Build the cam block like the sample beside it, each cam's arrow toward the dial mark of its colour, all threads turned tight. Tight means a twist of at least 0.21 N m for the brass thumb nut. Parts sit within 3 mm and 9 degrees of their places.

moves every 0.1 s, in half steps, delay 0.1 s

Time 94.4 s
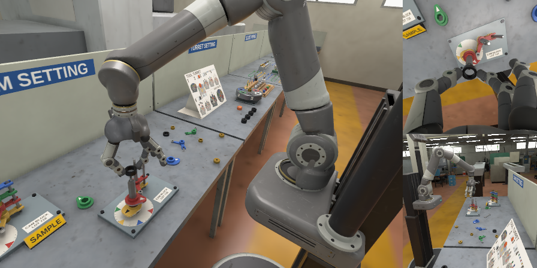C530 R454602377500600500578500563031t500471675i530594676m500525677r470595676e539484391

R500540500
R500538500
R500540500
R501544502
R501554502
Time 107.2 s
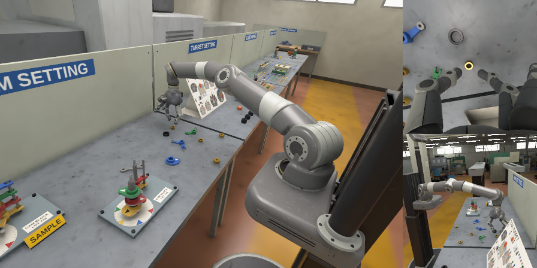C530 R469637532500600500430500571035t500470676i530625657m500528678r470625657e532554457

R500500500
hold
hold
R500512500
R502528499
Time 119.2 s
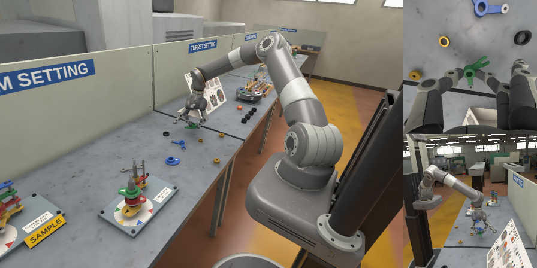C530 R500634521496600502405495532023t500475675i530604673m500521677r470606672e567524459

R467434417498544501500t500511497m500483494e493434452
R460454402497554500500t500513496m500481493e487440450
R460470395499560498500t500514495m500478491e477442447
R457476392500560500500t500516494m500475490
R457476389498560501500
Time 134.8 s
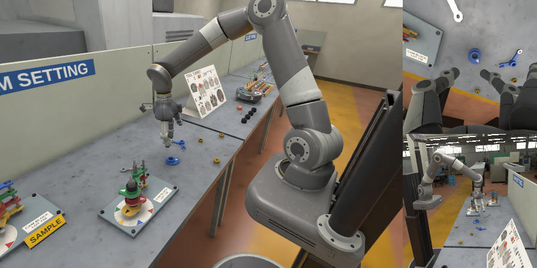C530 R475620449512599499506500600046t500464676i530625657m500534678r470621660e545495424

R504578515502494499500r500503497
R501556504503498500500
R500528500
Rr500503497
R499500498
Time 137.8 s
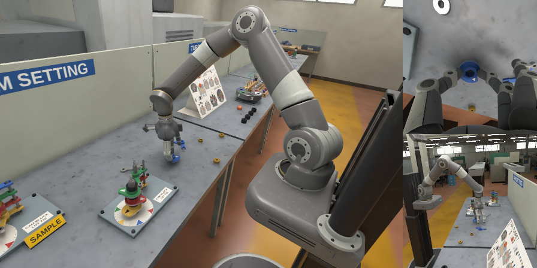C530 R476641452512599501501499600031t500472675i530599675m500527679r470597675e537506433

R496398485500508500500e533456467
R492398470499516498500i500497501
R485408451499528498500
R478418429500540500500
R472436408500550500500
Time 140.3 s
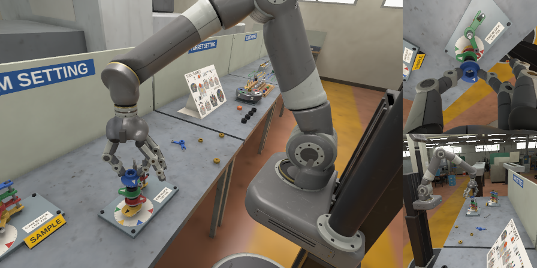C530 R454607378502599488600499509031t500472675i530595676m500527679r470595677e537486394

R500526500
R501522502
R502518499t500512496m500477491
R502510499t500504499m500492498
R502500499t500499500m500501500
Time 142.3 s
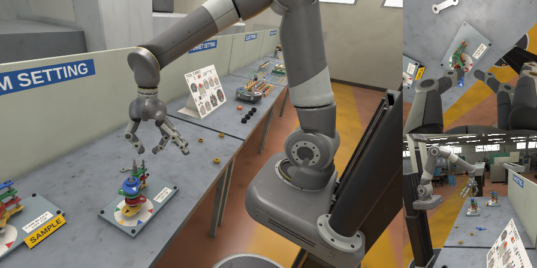C530 R465600402501599490600500505025t500473675i530618663m500521676r470622659e548481395

R548534605504504499500i500503497e511502527
R549534606504504499500i500503497e508506530
R549536606504504499500i500507494e507508532
R550536605504504499500e505510536
R549534606504506499500e505512539
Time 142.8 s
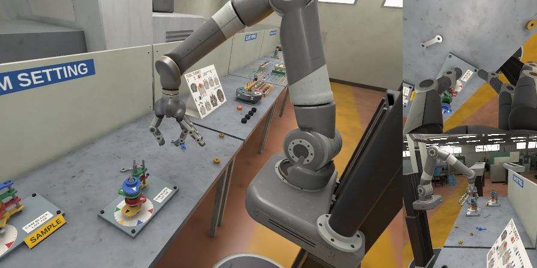C530 R478610431501600493600499501035t500470676i530620662m500529678r470625657e551483404

R549534606504506499500i500504496
R548534605504504502500
R548536605504504502500
R549534606504506499500i500504496
R549534606504506499500e506528554
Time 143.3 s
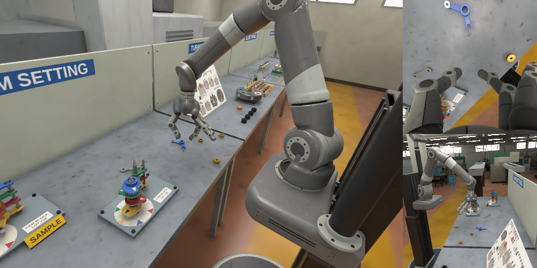C530 R492620460500600495600500497035t500470676i530621660m500529678r470625657e552487416

R548534605504504499500e510530555
R549534603506504501500e509532554
R548534605506506501500e509534554
R548534605
R544534597504504499500
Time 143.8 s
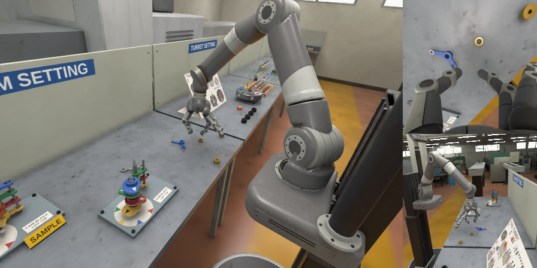C530 R505629490500600498600500492036t500470676i530622660m500529678r470625657e555496432

R531536567
R514534532503502500500
R505520509
R501506502
hold
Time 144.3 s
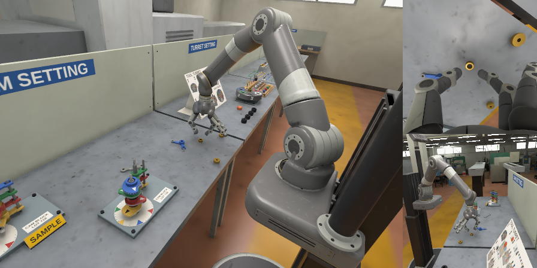C530 R511637503500600500600500490036t500470676i530622660m500529678r470625657e555504441

hold
hold
hold
R499516498
R499532498
R499540498
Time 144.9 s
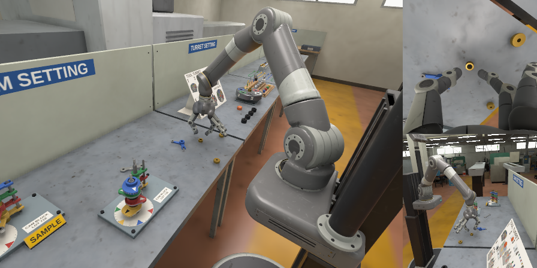C530 R511638502500600500600500490036t500470676i530622660m500529678r470625657e554505442

R500538497t500504500i500503497m500496500
R500530497t500512500m500489500
R500522500m500488500
R501510502t500501500m500499500
Rt500502499i500502498m500495498r500498502
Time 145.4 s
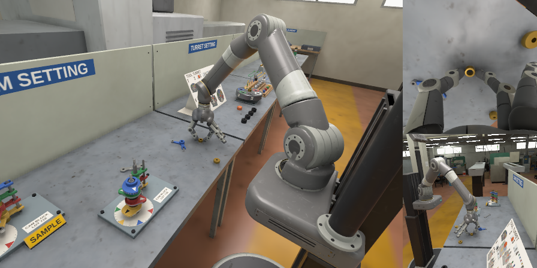C530 R511647502500600500600500490021t500477676i530621660m500522678r470625657e552509445

Rt500504498i500499501m500490496r500494505
R500502500t500507498i500494504m500488496r500491507
Rt500507498i500492506r500492507
Rt500508498i500492506r500492506
Ri500492505r500492506
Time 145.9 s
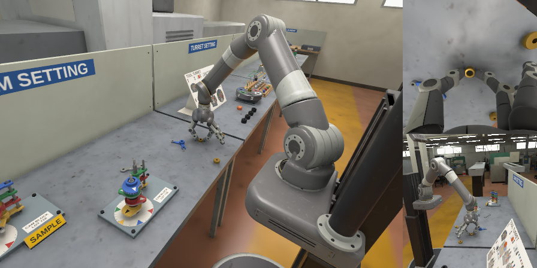C530 R511648502500600500600500490020t500477676i530615665m500520678r470617663e552509445

Ri500492505r500492505
Ri500493504r500492505
Ri500492504r500492505
Ri500493504r500492505
R500496500i500494503e508498501
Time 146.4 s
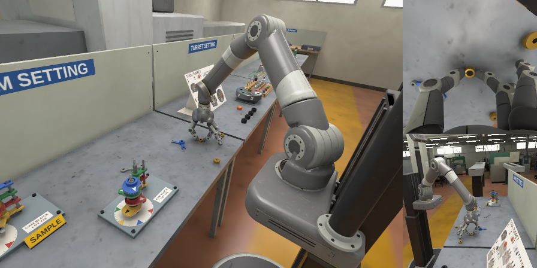C530 R511648502500600500600500490020t500477676i530604672m500521678r470606671e552509445

R500488500i500494503
R500480500
R495476494
R481468469500496500500
R468462442500492500500
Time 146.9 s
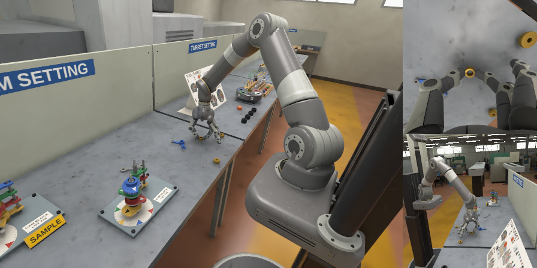C530 R511644502500600500600500490020t500477676i530596676m500521678r470600675e554507444

R456460420500490500500
R449462408500488500500
R445462406500486500500e490462447
R444460404499486498500e492466450
R447460405499486498500
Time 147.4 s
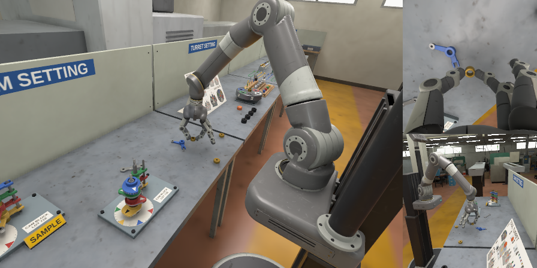C530 R498634480500600501600500501020t500477676i530596676m500521678r470600675e551496430

R447462405498486501500
R447462405498486501500
R447462405499486498500
R445462406499486498500
R444462404498486501500e496484462
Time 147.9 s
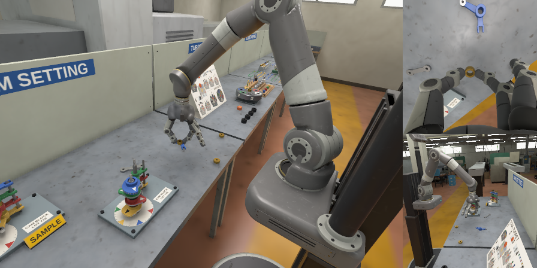C530 R484623454500600501599500514020t500477676i530595676m500521678r470600675e548488415

R447462405498486501500e496488465
R448462406499486498500e493490465
R446462403499486498500e489492466
R446462403498486501500e488494469
R445460406498486501500e486496473
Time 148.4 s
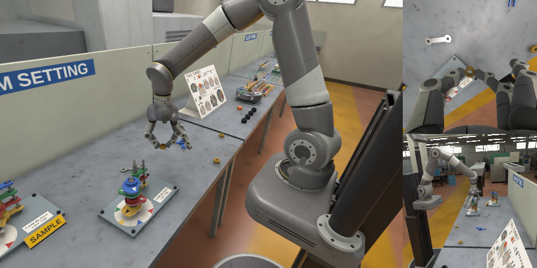C530 R469612427500600500596499527020t500477676i530595676m500521678r470600675e546485405

R447462407500488500500e483500475
R447464407500488500500
R453468413500488500500
R466482436498490501500
R479500463498494501500
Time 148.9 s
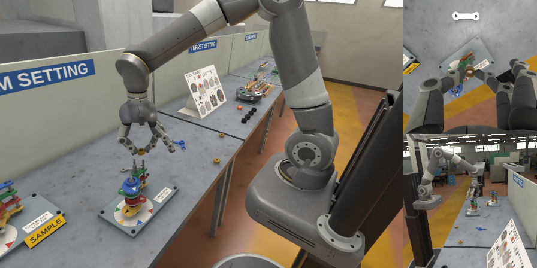C530 R454602401500600501592500538020t500477676i530595676m500521678r470600675e541485397

R489504486
hold
hold
hold
R500518500
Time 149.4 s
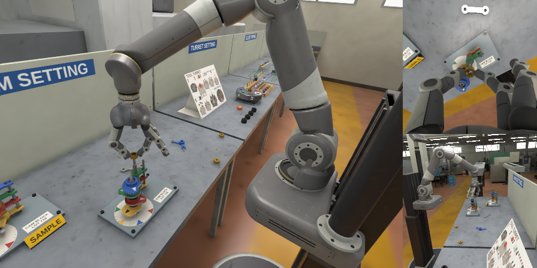C530 R451602396500600500591500541020t500477676i530595676m500521678r470600675e539486396

R500536500498500501500
R500542500
R501540502
R502538499
R500538500
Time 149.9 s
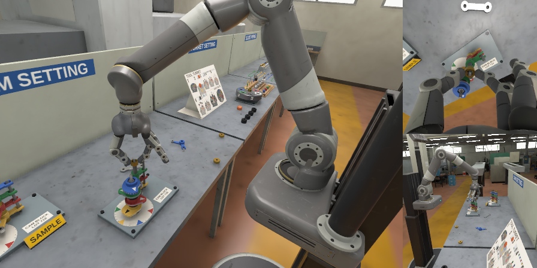C530 R451610396499600500591501541020t500477676i530595676m500521678r470600675e535488398

R500534500
R500526500t500506498i500499500m500492498
R500512500t500502499m500497499
Rt500499500i500501500m500501500
Rt500498500i500501500m500502500
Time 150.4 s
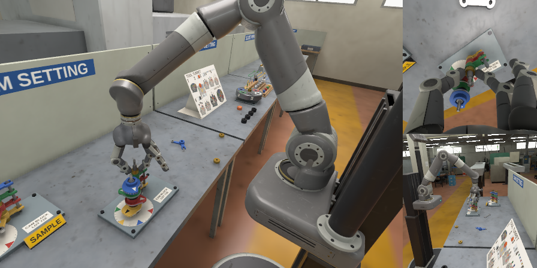C530 R451618396499600500591501541021t500477676i530594676m500521678r470600675e531491399

Rt500496500m500503500
Rt500495500m500504500
Ri500502499r500502499
Rt500497500i500515492r500513492
R500496500i500520488r500514491
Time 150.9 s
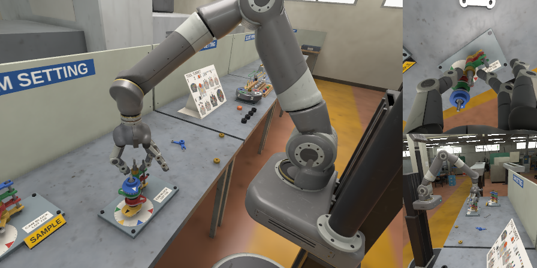C530 R451618396499600500591501541031t500472676i530597676m500526678r470601674e532490399

R500476500i500520487r500513491
R502454503t500496500i500513491m500504500r500511491e522486499
R508434517t500497500i500510492r500511491e534480499
R514430537502498499500i500506495m500503500r500509493
R523460566i500504496
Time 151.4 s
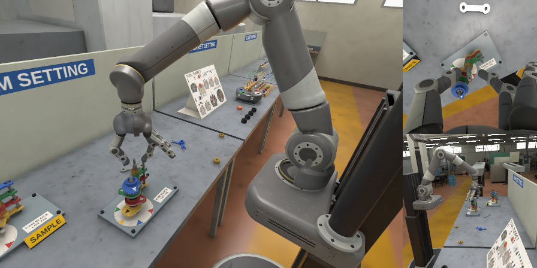C530 R452607399499600500591501541038t500469676i530621661m500529678r470621660e536487398

R532502591499498498500r500502498
R536528606499498498500
R538534605500498497500i500505496
R538536602500496497500i500505496e504512545
R537536600502496499500r500503497e505516546
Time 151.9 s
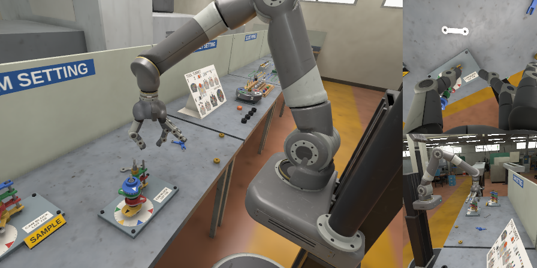C530 R461609424501600500590499543038t500468676i530623659m500530678r470620661e542486404

R536536603502498499500i500500499r500503497e504516545
R538534602502498499500e504520545
R536534603502498499500i500502498r500503497e503522546
R536536603502498499500i500503497r500503497e503524546
R538536602502498499500i500503497r500503497e504526548
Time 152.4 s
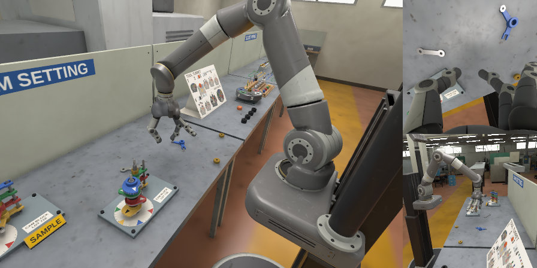C530 R472619452502600500589498546038t500468676i530621660m500530678r470618662e543492417

R537534600502498499500i500505496r500507494e505530549
R535534602502498499500i500503497e506532551
R538534602502498499500r500508493e506534551
R537534600503498500500i500505496r500503497e507536548
R531534590503498500500i500505496e505538546
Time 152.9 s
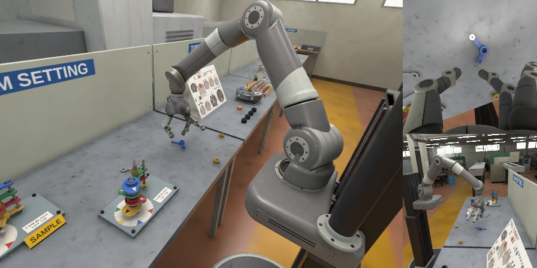C530 R482629481503600501588497548038t500468676i530620661m500530678r470625657e544501432

R521534560
R510532530
R505520509
hold
R499500498502500499500
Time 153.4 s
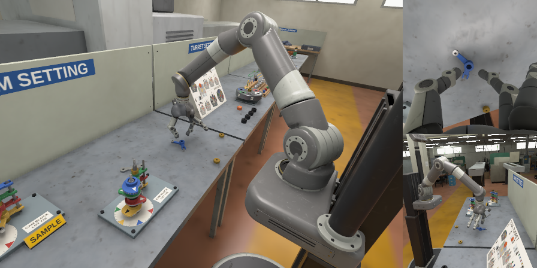C530 R486637492503600501587497549038t500468676i530625657m500530678r470625657e545508440

hold
hold
R502514499
R500530497
R499538498
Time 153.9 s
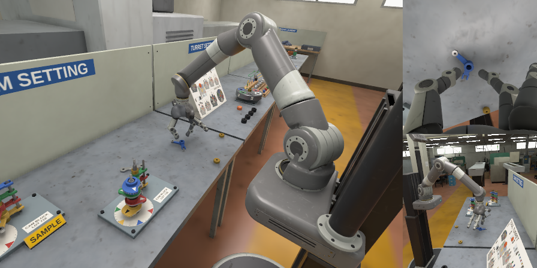C530 R486639492504600502587496549038t500468676i530625657m500530678r470625657e544509440

R499538498t500505500m500496500
R500530500t500513500m500488500
R500522500m500488500
R500512500t500503499i500499500m500496499
Rt500506497i500497503m500489495r500496504
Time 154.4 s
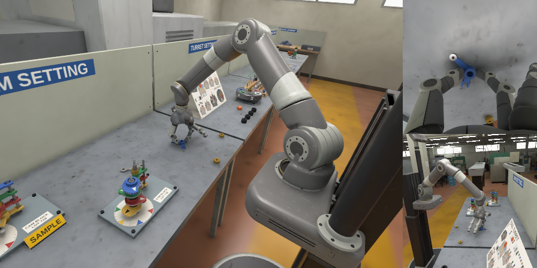C530 R486647492504600502587496549024t500476677i530625657m500523679r470625657e541513443

Rt500512495i500493506m500479491r500493506
Rt500517493i500492506m500474489r500493506
Rt500516494i500491507r500492506
Rt500516494i500493505r500492506
Ri500497502r500492506
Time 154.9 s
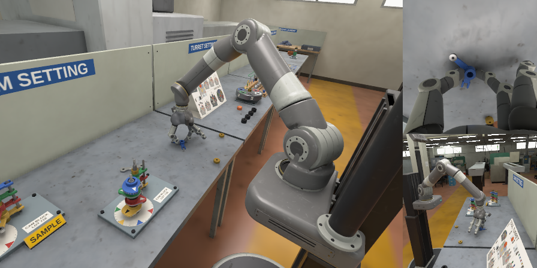C530 R486647492504600502587496549022t500477675i530611668m500522677r470616664e541514443

Ri500499501r500492505
R502496499500498500500r500492505
R499476496500496500500r500492505
R495456486500490500500r500492504
R483448455500468500500e516462475
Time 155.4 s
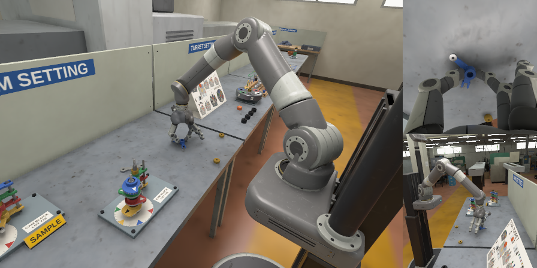C530 R486644491504600502586496551022t500477675i530608670m500522677r470604672e542512442

R473448422500448500500e517456467
R468448409500438500500i500499500r500495502
R465448406500434500500
R467450404499432498500
R467452404499432498500i500495503r500498501
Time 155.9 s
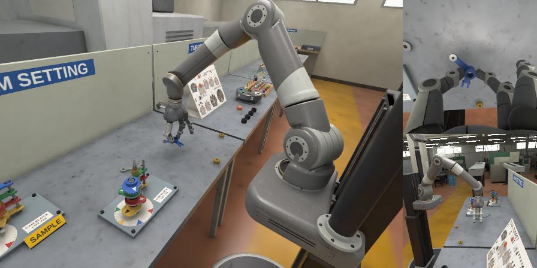C530 R478630469502600505548495588022t500477675i530607671m500522677r470596676e545500432

R465452406499434498500i500493504
R465450406497434500500e512476470
R467450404497434500500e513478475
R468450406500434500500e509480473
R467452404500434500500t500516494i500498501e504482472
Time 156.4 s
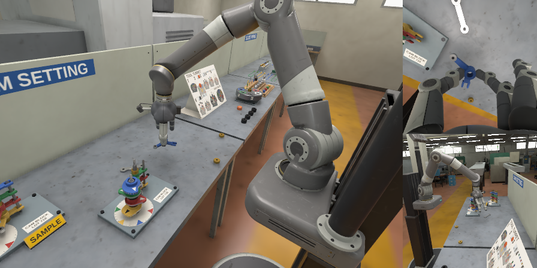C530 R468616443499600505485495599022t500477675i530600674m500522677r470595676e548492422

R465452406497434500500
R465450406497434500500
R467450407499434498500
R467450404499434498500
R464454404497434500500
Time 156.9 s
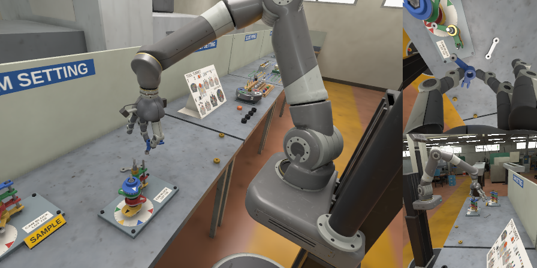C530 R459603416497600504429495570022t500477675i530599675m500522677r470594676e549488414

R466464410498434501500e483506498
R471482416500440500500
R481512446500462500500
R490534475497484500500
R498528497
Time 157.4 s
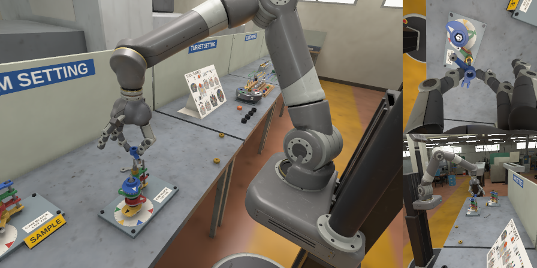C530 R452599396496600502404496527022t500477675i530599675m500522677r470594676e543489412

R500508503500500500500
hold
R502498499
R501502502
R501512502
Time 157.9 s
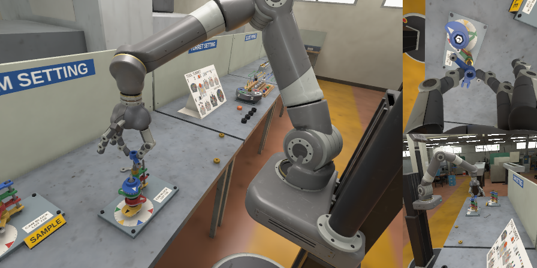C530 R451602396496600501404496527022t500477675i530599675m500522677r470594676e542490413

R500524500
R500534500
R502536499
R502532499
R500526500
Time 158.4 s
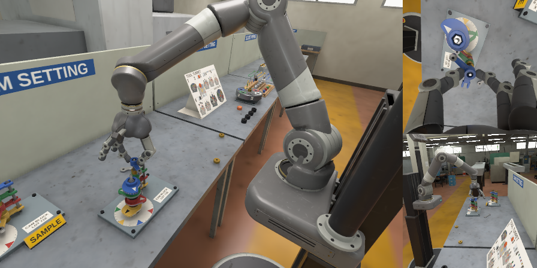C530 R452609396496600501404496527022t500477675i530599675m500522677r470594676e539492415

R500522500
R500520500t500512496i500499500m500481493
Rt500504499m500493498
Rt500499500i500501500m500501500
Rt500498500i500501500m500502500
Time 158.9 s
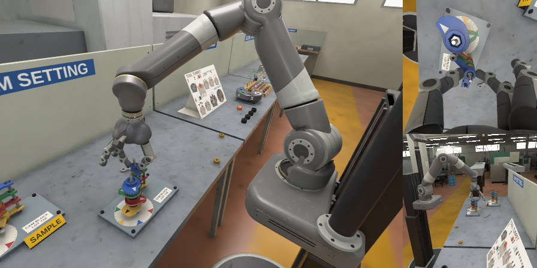C530 R451614396496600501404496527024t500476676i530598675m500523678r470594676e536494416

Rt500497500m500503500
Rt500496500m500503500
Rt500496500m500503500
Ri500508495r500510495
Rt500497500i500513492m500502500r500515492
Rt500490504i500514491m500510503r500515491
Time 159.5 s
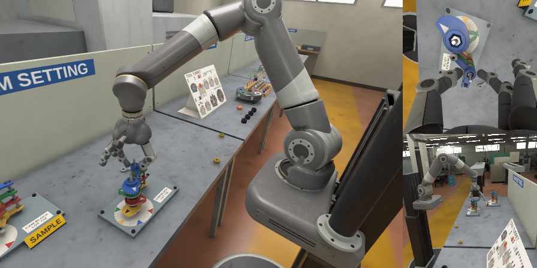C530 R451614396496600501404496527033t500471676i530600674m500527678r470596676e536494416

Rt500470507i500513491m500529506r500514491
Rt500451504i500512490m500546503r500515489
Rt500447497i500511491m500547498r500514490
Rt500460494m500536495r500509493
Rt500479494m500520495
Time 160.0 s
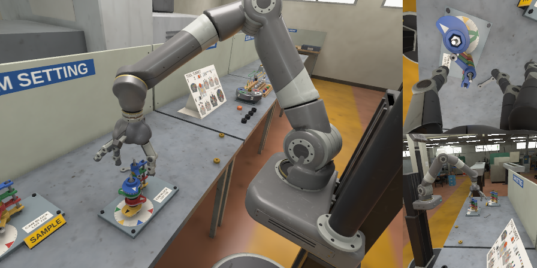C530 R451614396496600501404496527117t500429682i530620660m500570683r470620660e536494416

Rt500490496r500501499
hold
R501498502t500502499m500497500
R501494502t500511499m500488500
R502490499t500511500m500488500
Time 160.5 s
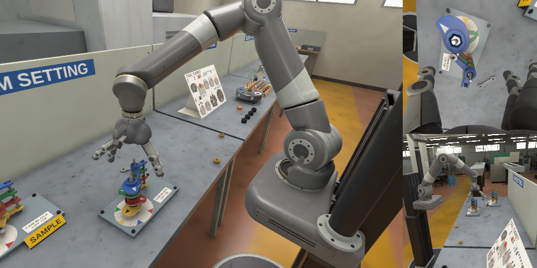C530 R451614396496600501404496527152t500409676i530624657m500589678r470624657e536494416

R499484498t500510499m500489499
R500480500t500508500m500489500
R501478502t500507500m500489500
R500478503500502500500t500507500m500488500e510496503
R494480512500508500500t500507500m500488500
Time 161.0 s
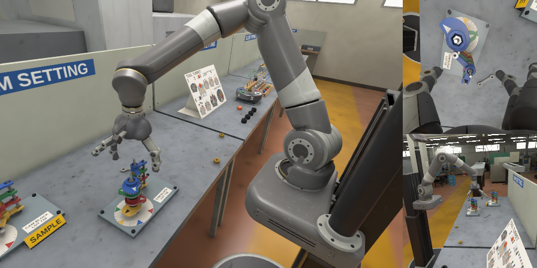C530 R452610396496600501404496527122t500424676i530624657m500570678r470624657e539492415

R491484522500514500500t500507500m500488500
R489494529500518500500t500508499m500488500
R488502534500520500500t500508499m500488500
R488508537500522500500t500509499m500488495
R486508538500524500500t500509500m500488490
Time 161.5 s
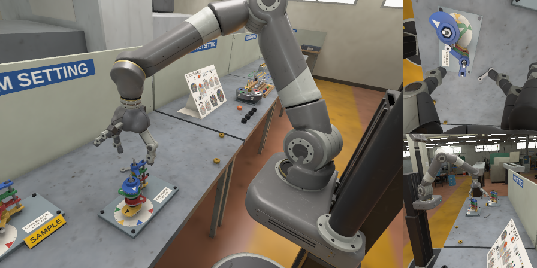C530 R449607402496600502408496539094t500434676i530624657m500552678r470625657e539493416

R485506537500524500500t500510500m500487483
R487506535500522500500t500510500m500489486
R488508537500522500500t500510500m500490492
R486508538500522500500t500512493m500490498
R485508537500522500500t500512489m500495500
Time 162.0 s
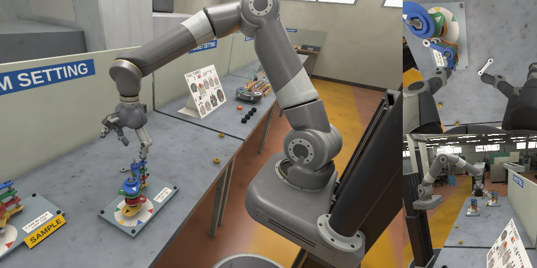C530 R446609412497600502419496559062t500447676i530624657m500532660r470625657e536496418

R487508535501522502500t500512485m500496500
R488512534501522502500t500512487m500498500
R487514535500522500500t500510492
R487516535500522500500t500507497
R488520534500520500500t500505500
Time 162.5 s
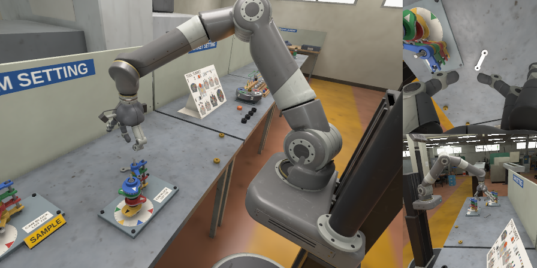C530 R442612422498600503434496575035t500467658i530624657m500525660r470625657e532500420

R489522529500518500500t500494503m500499499e488520517
R491524527500518500500t500503500m500500499e488522517
R491526527501516502500m500500499
R491530522501514502500m500500501
R493530518500512500500m500500501
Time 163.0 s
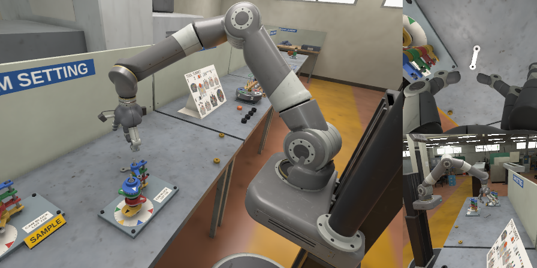C530 R439618431498600503448497586031t500470658i530624657m500525659r470625657e528505424

R495532516500510500500
R495534514501508502500t500501500
R496534511501506502500
R496534508500504500500
R498534507500502500500
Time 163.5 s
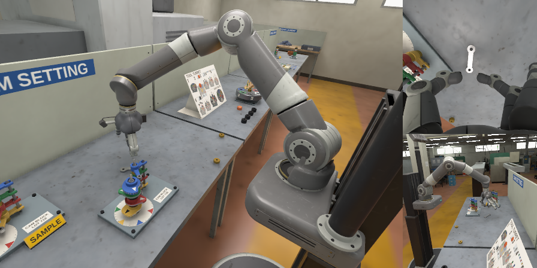C530 R437627435498600503457497590029t500472658i530624657m500525660r470625657e525510426

R500536503500502500500
R500534500
R500530500
R501528502
R500522500
